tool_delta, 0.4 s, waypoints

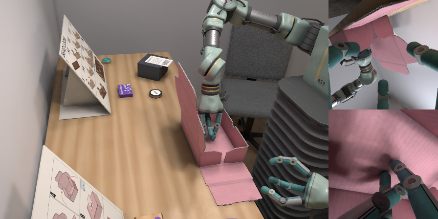R 182 653 800, 4 97 -24, 20 -25 -95, 30, tips 0 33 130, 13 14 156, -12 11 155. L 325 605 557, -82 17 55, -52 17 -83, 73, tips 0 45 147, 38 -22 146, -38 -22 146. Base. Camera 675, 2 57 82, 100 -4 0

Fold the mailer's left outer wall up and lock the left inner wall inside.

R501494515501502501499t500500500i499498500m496497501 L503502502499500500501t500500500i500500500m500500500 B500500500
